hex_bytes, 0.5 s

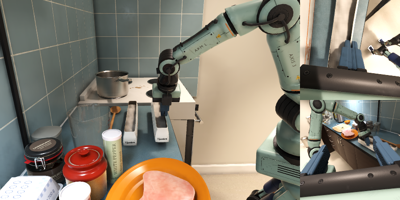R 370 13 1041, -52 11 -85, -86 -1 52, 94. L 54 308 754, -2 91 42, 100 1 4, 3. Camera 1274, 0 33 94, 100 0 0

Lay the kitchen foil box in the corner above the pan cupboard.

800800800800800800000A784B33D39638E69C6FF5
